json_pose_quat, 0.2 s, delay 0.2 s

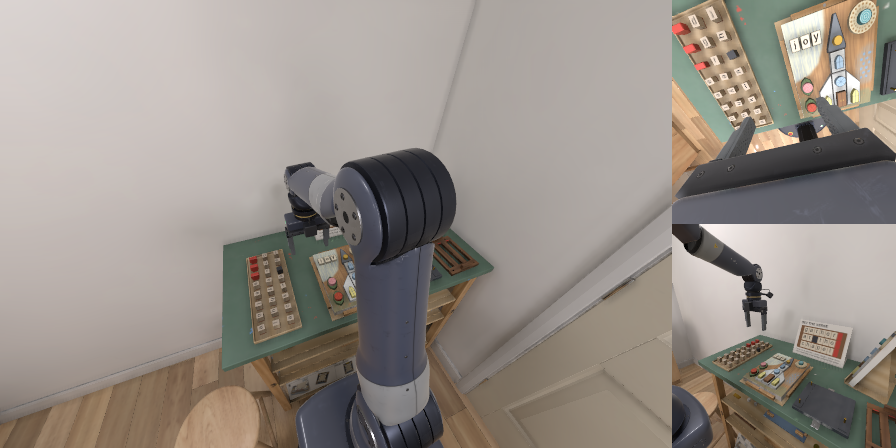R 483 35 216, 0 0 -100, 0 -100 0, 90. Base. Camera 20 124 702, 71 -27 -65, -35 -94 0
{"arm": {"position": [0.483, 0.035, 0.216], "rotation": [0.002, 1.000, -0.001, -0.001], "gripper": 0.090}, "base": [0.000, 0.000, 0.000]}

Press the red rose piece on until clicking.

{"done": true}
